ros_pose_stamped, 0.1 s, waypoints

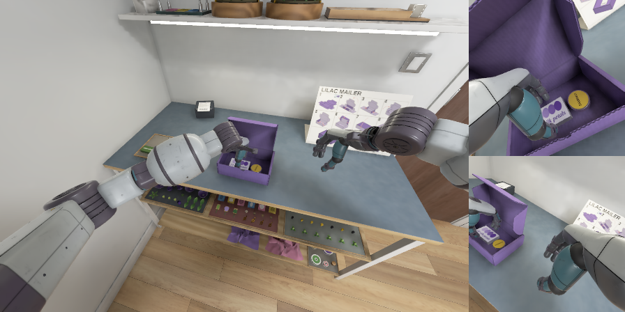R 618 -315 1007, 1 20 -98, 100 -3 0, 50, tips 21 23 153, 30 93 155, 6 93 155. L 747 -28 869, 0 0 -100, -96 29 0, 61, tips 21 -17 153, 30 -98 155, 6 -99 155. Base. Head 0 45. Camera 197 0 1446, 71 0 -71, 0 -100 0
right_pose: {position: {x: 0.6184, y: -0.3148, z: 1.0073}, orientation: {x: -0.713, y: -0.693, z: -0.073, w: 0.070}}
right_gripper: {position: 0.0499}
right_thumb: {thumb_x: 0.0211, thumb_y: 0.0227, thumb_z: 0.1531}
right_index: {index_x: 0.0297, index_y: 0.0932, index_z: 0.1546}
right_middle: {middle_x: 0.0062, middle_y: 0.0929, middle_z: 0.1547}
left_pose: {position: {x: 0.7465, y: -0.0283, z: 0.8693}, orientation: {x: -0.596, y: 0.803, z: 0.000, w: 0.002}}
left_gripper: {position: 0.0609}
left_thumb: {thumb_x: 0.0214, thumb_y: -0.0171, thumb_z: 0.1532}
left_index: {index_x: 0.0298, index_y: -0.0980, index_z: 0.1545}
left_middle: {middle_x: 0.0057, middle_y: -0.0987, middle_z: 0.1549}
base: {forward: 0.0000, left: 0.0000, turn_left: 0.000}
head: {pan: 0.002, tilt: 0.784}

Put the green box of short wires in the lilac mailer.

right_pose: {position: {x: 0.6177, y: -0.3149, z: 1.0065}, orientation: {x: -0.713, y: -0.693, z: -0.076, w: 0.072}}
right_gripper: {position: 0.0506}
right_thumb: {thumb_x: 0.0212, thumb_y: 0.0225, thumb_z: 0.1531}
right_index: {index_x: 0.0297, index_y: 0.0941, index_z: 0.1546}
right_middle: {middle_x: 0.0062, middle_y: 0.0922, middle_z: 0.1546}
left_pose: {position: {x: 0.7365, y: -0.0283, z: 0.9093}, orientation: {x: -0.596, y: 0.803, z: -0.001, w: 0.003}}
left_gripper: {position: 0.0611}
left_thumb: {thumb_x: 0.0214, thumb_y: -0.0170, thumb_z: 0.1532}
left_index: {index_x: 0.0298, index_y: -0.0984, index_z: 0.1545}
left_middle: {middle_x: 0.0057, middle_y: -0.0988, middle_z: 0.1549}
base: {forward: 0.0003, left: 0.0000, turn_left: -0.001}
head: {pan: -0.015, tilt: 0.785}
